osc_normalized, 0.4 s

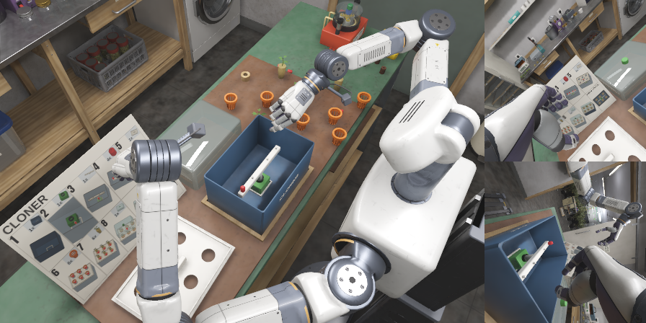R 430 -109 209, 53 31 -79, -22 95 22, 12, tips 15 28 124, 15 66 126, 7 44 74, -10 40 66, -21 39 60. L 520 279 337, 0 0 -100, -99 17 0, 59, tips 15 -10 124, 21 -85 126, 4 -84 125, -12 -85 122, -27 -87 109. Base. Camera 105 510 1022, 33 -46 -82, -82 -58 -1

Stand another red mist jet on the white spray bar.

[-0.015, -0.480, -0.100, 0.028, 0.228, -0.400, 0.75, 0.000, 0.000, 0.000, 0.000, 0.000, 0.000, 0.000, 0.000, 0.000, 0.000, 0.000, 0.000, 0.000, 0.000, 0.000, 0.000, 0.000, 0.000, 0.000, 0.000, 0.000, -0.25, 0.000, 0.000, 0.000, 0.000, 0.000, 0.000, 0.000, 0.000, 0.000, 0.000, 0.000, 0.000, 0.000, 0.000, 0.000, 0.000, 0.000, 0.000]
